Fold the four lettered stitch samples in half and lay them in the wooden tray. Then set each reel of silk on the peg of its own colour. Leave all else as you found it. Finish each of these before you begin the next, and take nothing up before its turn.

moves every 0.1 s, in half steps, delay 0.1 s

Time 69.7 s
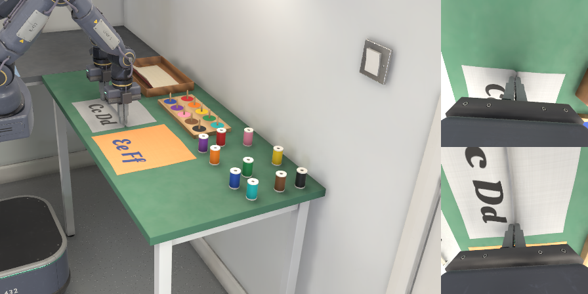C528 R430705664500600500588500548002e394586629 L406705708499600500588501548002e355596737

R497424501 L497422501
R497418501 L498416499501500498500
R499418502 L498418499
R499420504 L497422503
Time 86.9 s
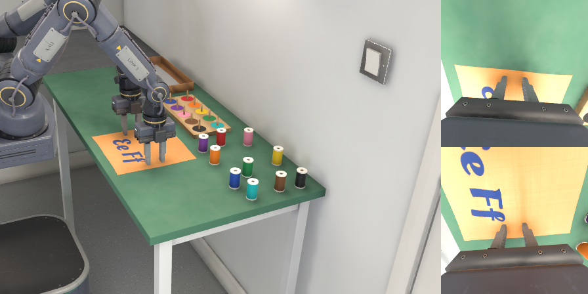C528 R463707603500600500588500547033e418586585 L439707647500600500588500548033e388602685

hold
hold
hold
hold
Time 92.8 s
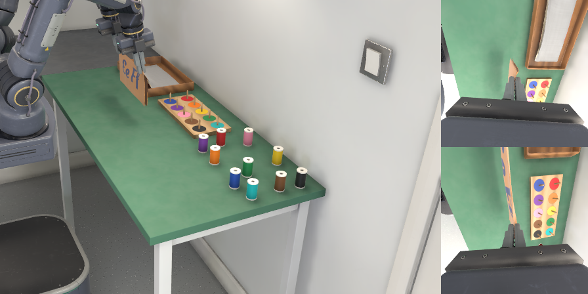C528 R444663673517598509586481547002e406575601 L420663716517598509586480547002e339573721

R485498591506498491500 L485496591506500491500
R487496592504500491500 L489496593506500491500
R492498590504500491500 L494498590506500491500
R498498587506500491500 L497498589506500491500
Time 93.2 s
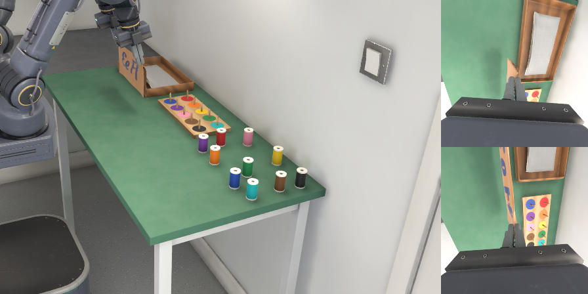C528 R441662692523597512585475547002e409577614 L417662735523597512585474546002e333573725

R503498585506500491500 L501498584506498491500
R507498580506500491500 L506496582506498491500
R514498583506500490500 L512498582506500491500
R520498585506500490500 L520498585504500489500
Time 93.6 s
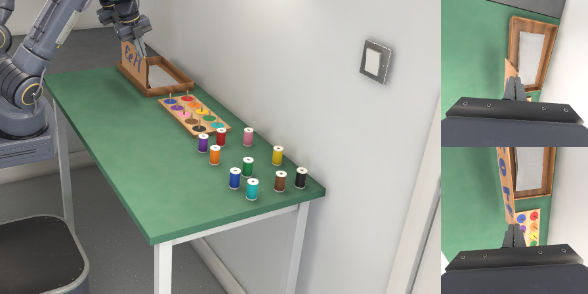C528 R442662710528595515583468546002e411581628 L417662753528595516583468546002e331574728

R528498586506500490500 L527498588504500489500
R533498586507500488500 L534496587506500490500
R541498581507500488500 L541498581506500490500
R549498577506500490500 L549498577506500490500
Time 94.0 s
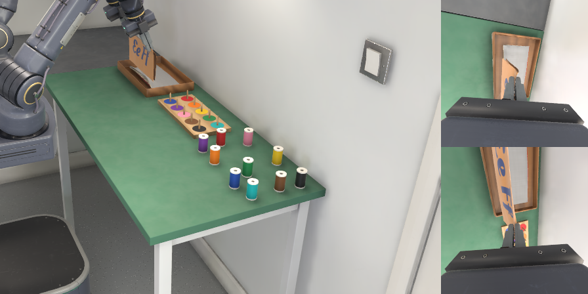C528 R447662728535592518581461544002e412588642 L423662771535592518581461544002e335577734

R559500569506500490500 L557500568506500490500
R565504558506500490500 L564504560506500490500
R571510554506498490500 L569510553506500490500
R573518550506498491500 L571518550506500491500
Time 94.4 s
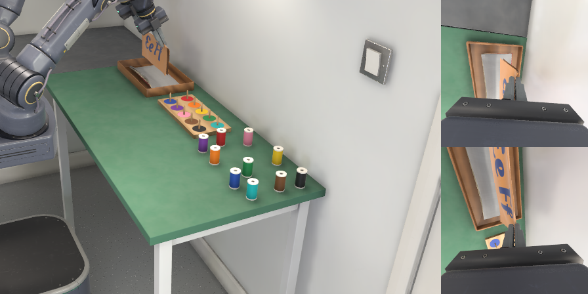C528 R458663743541589522578454542002e413599655 L434663786541589522578454543002e344584740

R561530537 L558528538
R541534523 L540534524
R523534511 L525532512
R515530506 L515528506
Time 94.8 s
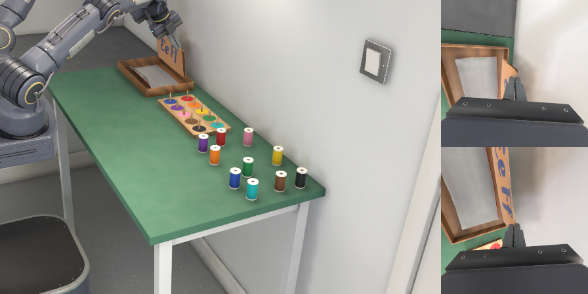C528 R470668751544587524576450542002e415612664 L446669795544587524576450542002e354593746

R506518500 L506516500
L501506498
R500498496
hold
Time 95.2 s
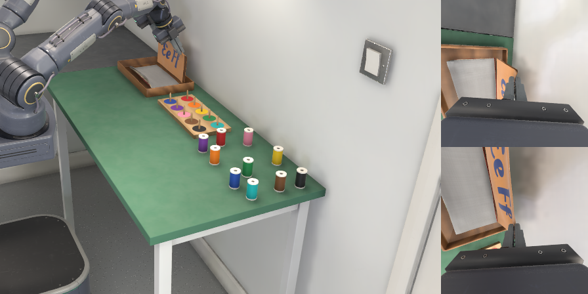C528 R472673753544587524576450542002e416616666 L448673796544587524576450541002e357596747

hold
hold
R498498495
R498498493 L500496496
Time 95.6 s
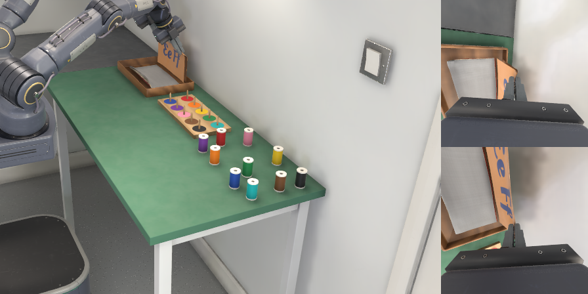C528 R472673753544587524576450542002e416616666 L448673796544587524576450541002e357596747

L500496494
hold
hold
hold
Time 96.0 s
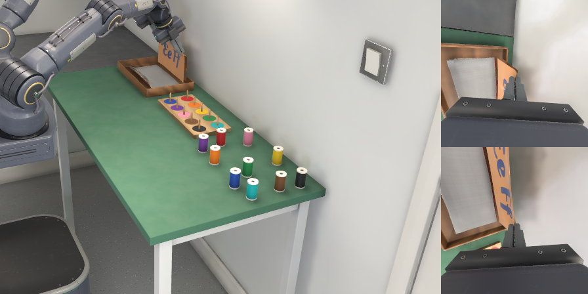C528 R472673752544587524576450542002e416615666 L448673796544587524576450541002e357596746

hold
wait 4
R492504493 L491504494
R485512490 L485512490
R476520484 L474520485
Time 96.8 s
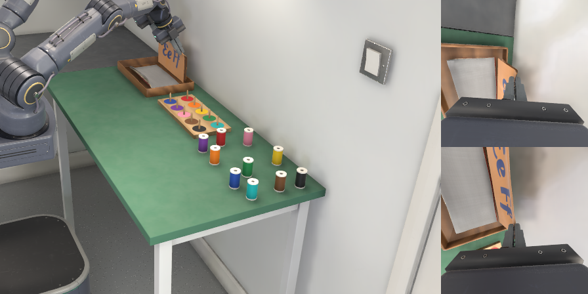C528 R472673752544587524576450542002e416615665 L448673796544587524576450541002e357595746

R471526480 L469526481
R468530479 L467530480
R466532478e501482487 L467532480
R465532480e500486489 L466532482
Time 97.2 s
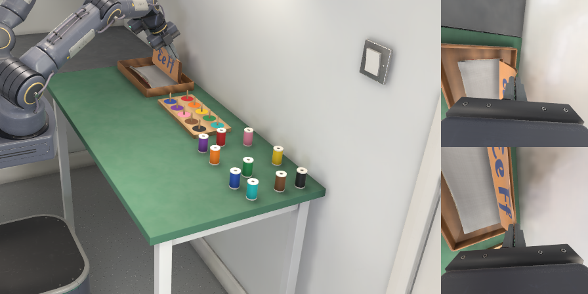C528 R466679749544587524576450542002e416610662 L442679792544587524576450541002e354593746

R467532480e498488493 L466532482
R467532480e495488496 L465532480
R467532480e493490497 L465530480
R468532479e492492499 L467532480
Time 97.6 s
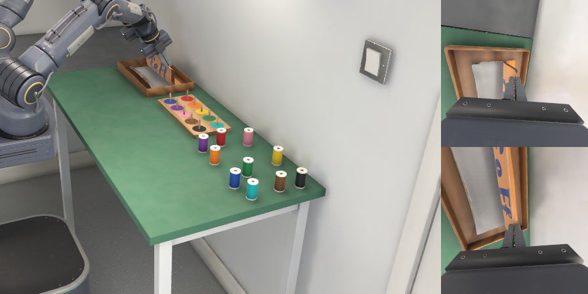C528 R460685745544587524576450542002e415606660 L436685789544587524576450541002e351591746

R469532481e491494501 L469532481
R469532481e491494505 L468532483
R469534481e491496507 L468532483
R471530482e491496505 L471530482
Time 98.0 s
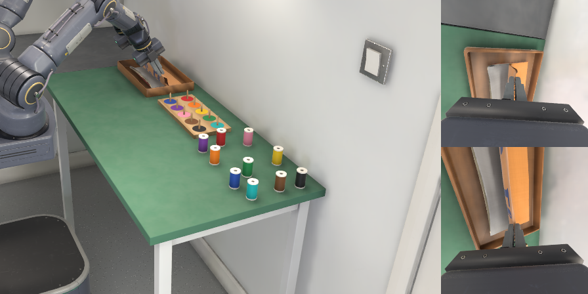C528 R453693742544587524576450542002e413604660 L429692786544587524576450541002e350590745

R474524483 L474526483
R480516486 L479516487
R485512490 L485510490
hold
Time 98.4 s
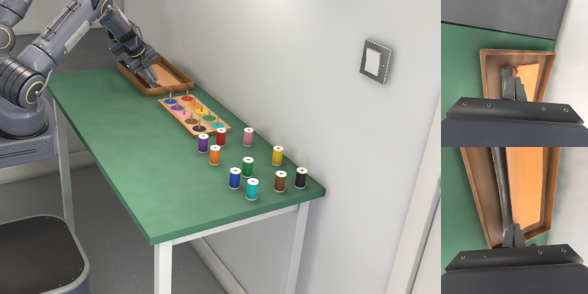C528 R448698739544587524576450542002e411603661 L424698783544587524576450541002e350590745

L497500497
R500498496
hold
R499498497500502500511 L499498497500500500511
R499498497
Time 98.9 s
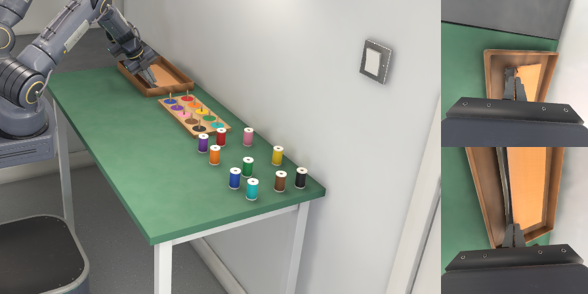C528 R447699738544587524576450542002e411603661 L423699782544587524576450541002e350590744

R497498497 L496498499
hold
R497496497 L497496497
R497496497 L497496497
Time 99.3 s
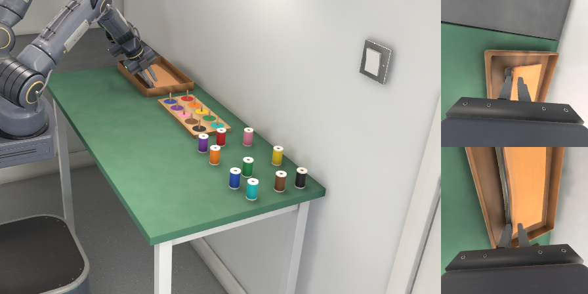C528 R447699738544587523576450541013e410603661 L423699782544587524576450541013e350590745

R495496496 L495496496
R493496495 L494496493
R490496494 L492496493
R488494493 L490494492
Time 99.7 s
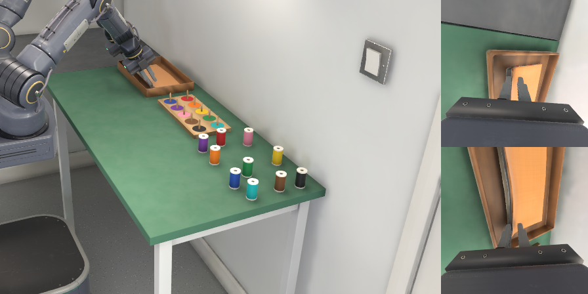C528 R446698738544587523576450541013e410602661 L422698782544587524576450542013e349589744

R488490493 L488490493
R490486492 L488484491
R488480491 L488480491
R485472490 L487472490
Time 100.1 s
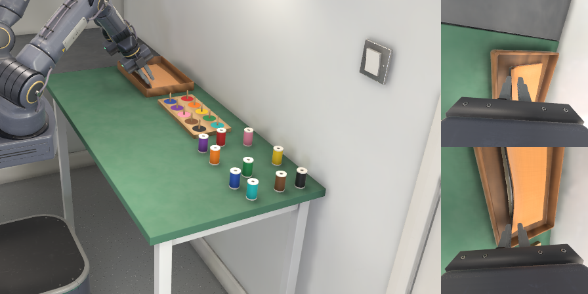C528 R444696737544587524576450541013e409600660 L420696780544587524576450541013e347587743

R483462489500500500507 L483462489500500500507
R479456487 L478454485
R477454487 L478454485
R483470489 L483470489
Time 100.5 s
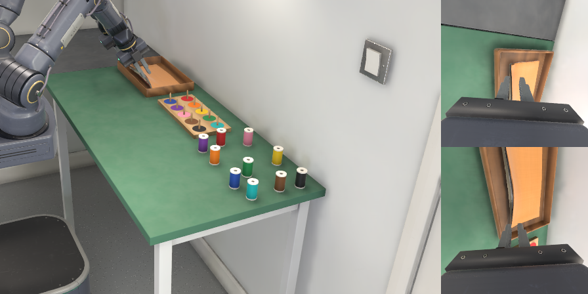C528 R440689734544587523576450541018e407595656 L416689778544587524576450541020e342583740

L493488495
R499500497
hold
hold
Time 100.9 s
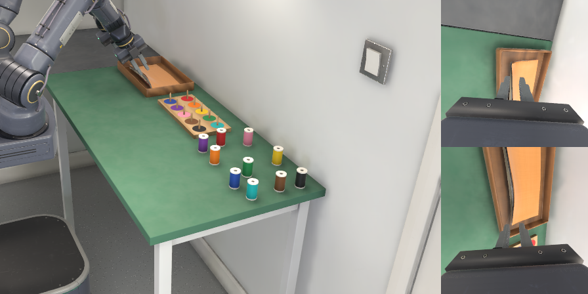C528 R439687734544587523576450541020e406593655 L415687778544587524576450542020e338581739

L499496497
hold
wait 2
R503490486504506501500 L489496496499500502500
R510482474507514503504 L480492492498500506500
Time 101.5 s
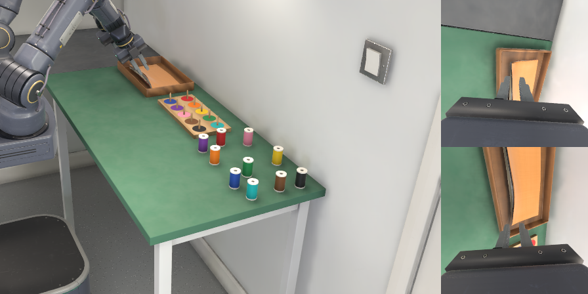C528 R439687734544587523576450541020e406593655 L415686778544587524576450542020e338581739

R516474459512524507500 L467488487495500507500
R519472452515530510507 L461488485494500510500
R523470447517532511500 L455486484495500513500
R526472446517534511510 L454486482495500513500
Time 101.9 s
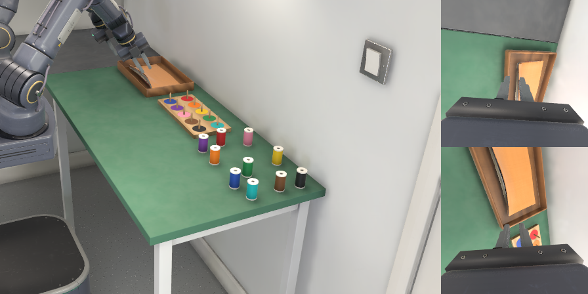C528 R442682726543587524585452523020e406588648 L408685776538590521579456543020e334579738

R528478446517534511500 L454484482493500512500
R530486447517534511513 L453486483493500512500
R531492448515534510500 L455486484493500512500
R531496448517534511503 L453486483493500512500
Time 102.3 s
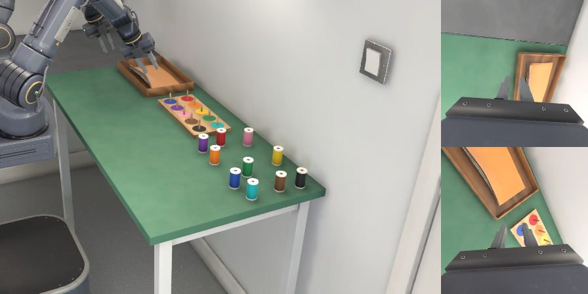C528 R449678715542587524590458496033e407583639 L399682772530594516582465545020e328577735

R533498449517534511500 L453486483493500512500
R534500451517534511503 L453486483495500513500
R536500452515534510500 L455486484495500513500
R539502451515534510503 L455484484493500512500
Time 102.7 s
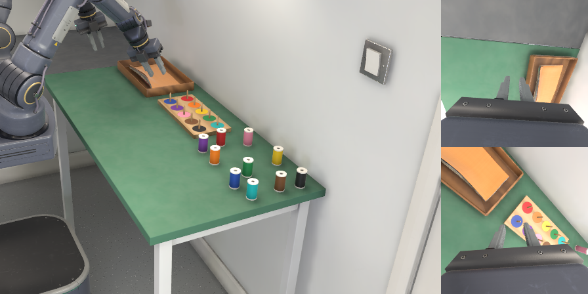C528 R456678706541588524589467470039e408581633 L389679769522597512585475546020e322575732

R540502453517532511500 L455486484493500512500
R544504455517534511503 L453486483493500512500
R546506454517534511500 L453486483493500512500
R546508456515534510503 L455484484493500512500
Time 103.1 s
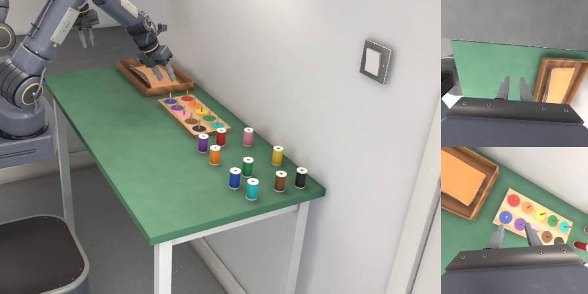C528 R464679697540588525581479446045e411580627 L380677766514599507587484547020e318573729

R550510455517534511500 L453484483495500513500
R549512459516532508500 L455486484495500513500
R545514462516530508500 L458488486493500512500
R539516466512526507503 L462488487494500510500
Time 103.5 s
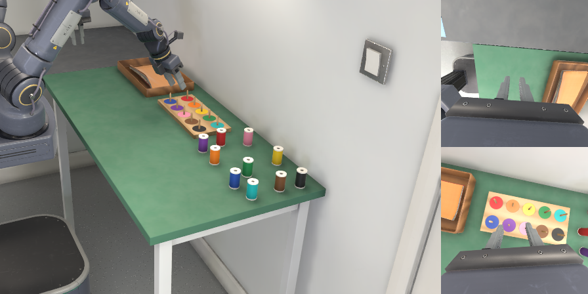C528 R475681688539588526567492426048e414582623 L371674763505600503588494548020e313572726

R532512474510520506500 L471490491497500507500
R523508481507514505500 L480492492498500506500
R510504491504508501500 L489496496
hold
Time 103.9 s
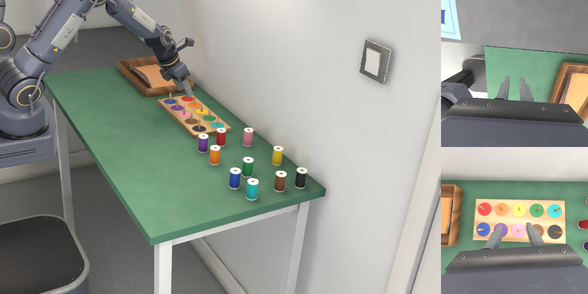C528 R481684684538588526557500418051e418584621 L366672761500600500588500548020e311572724

R498500499500500500500
hold
L499498497
hold
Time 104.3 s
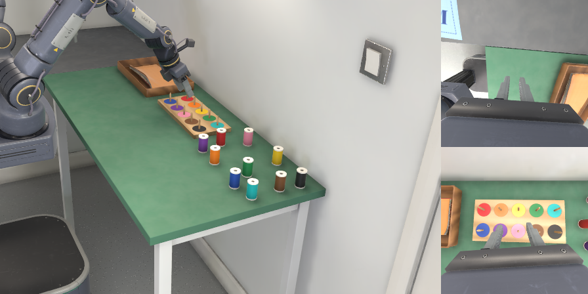C528 R481684684539588526557500418051e418584621 L366672761500600500588500548020e311572724

hold
R498498499
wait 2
B500497500
B500487500
B501473500
B502459500
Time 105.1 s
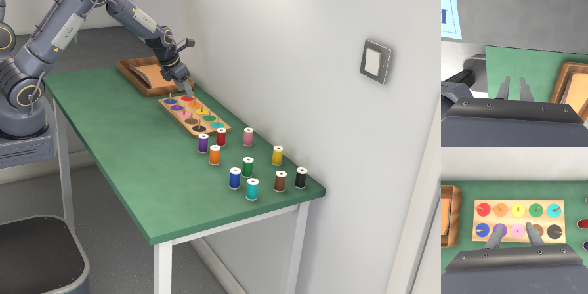C528 R481684683539588526557499418051e419584619 L366672760500600499588500548020e311571722

R502500494 B502449500
B502440500
B502436500
B503434499
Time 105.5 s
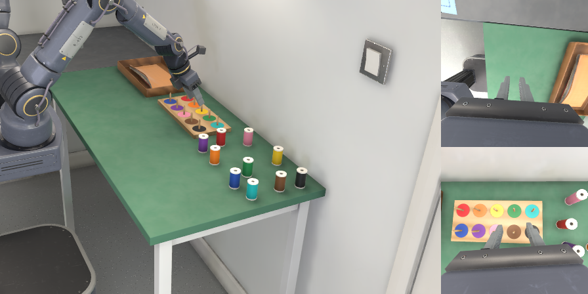C528 R492684665539588526557500418051e429584603 L376672743500600500588500548020e321571705

B502438499
B502446500
B502455500
B502465500
